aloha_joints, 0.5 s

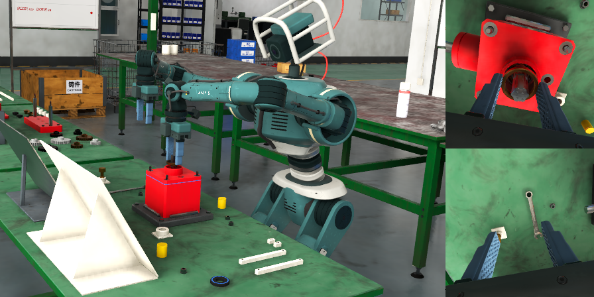R joints 104 62 -83 103 -79 106 -137, 431 -311 247, 1 0 -100, 0 100 0, 56. L joints 108 10 -103 78 110 -84 65, 488 1 182, 0 -1 -100, 0 100 -1, 45. Torso joints 349. Base. Camera 1423 1582 654, -56 -80 -23, -82 56 6
[1.883, 0.182, -1.805, 1.369, 1.914, -1.458, 1.129, 0.41, 1.809, 1.081, -1.452, 1.802, -1.383, 1.856, -2.385, 0.51, 0.349, 0.000, 0.000, 0.000]

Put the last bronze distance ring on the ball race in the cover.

[1.859, 0.183, -1.815, 1.379, 1.894, -1.436, 1.136, 0.37, 1.808, 1.081, -1.452, 1.801, -1.383, 1.855, -2.386, 0.51, 0.350, 0.000, 0.000, 0.000]
